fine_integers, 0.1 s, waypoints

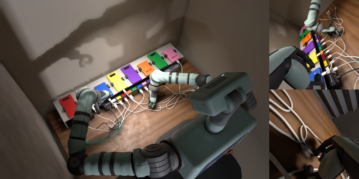R 427 -57 802, 15 25 -96, -85 53 0, 15, tips 14 20 90, 14 58 91, 6 37 62. L 473 228 1043, 9 2 -100, -26 97 0, 9, tips 15 -24 90, 14 -55 92, 5 -36 62. Base. Camera -86 446 2074, 44 -32 -84, -56 -83 2
42678,-5743,80152,-13972,25144,2051,1479,1399,2010,9032,1427,5826,9131,561,3672,6216,47258,22811,104276,-3935,30273,115,937,1460,-2370,9036,1441,-5517,9177,548,-3617,6248,0,0,0

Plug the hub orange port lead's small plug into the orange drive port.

41462,-7758,79899,-13969,25145,2007,1498,1407,1991,9036,1436,5850,9187,562,3674,6228,47304,22810,104239,-3876,30305,178,976,1457,-2329,9074,1416,-5494,9173,548,-3623,6265,13,1,0
